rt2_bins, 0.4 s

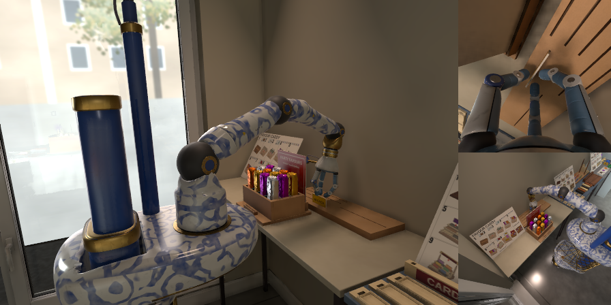R 602 154 76, -26 0 -97, 97 0 -26, 20, tips 0 -18 146, 15 9 146, -16 9 147. Base. Camera -127 -691 449, 37 91 -18, 92 -38 -5

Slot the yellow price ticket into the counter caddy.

0 128 128 117 128 128 128 219 128 128 128 128 128 128 128 128 128 128 128 128
